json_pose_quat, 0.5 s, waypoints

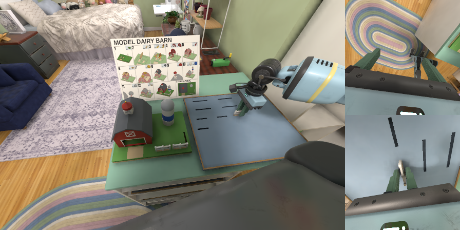R 469 -450 37, 0 -1 -100, 98 -17 0, 18. L 403 397 205, 0 0 -100, 0 -100 0, 110. Base. Head -18 50. Camera 198 -24 476, 61 -20 -77, -31 -95 0
{"right": {"position": [0.469, -0.450, 0.037], "rotation": [0.003, 0.766, 0.643, -0.001], "gripper": 0.018}, "left": {"position": [0.403, 0.397, 0.205], "rotation": [0.001, 1.000, 0.000, 0.000], "gripper": 0.110}, "base": [0.000, 0.000, 0.000], "head": [-0.314, 0.872]}

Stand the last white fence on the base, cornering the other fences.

{"right": {"position": [0.469, -0.450, 0.036], "rotation": [0.003, 0.766, 0.643, 0.000], "gripper": 0.000}}
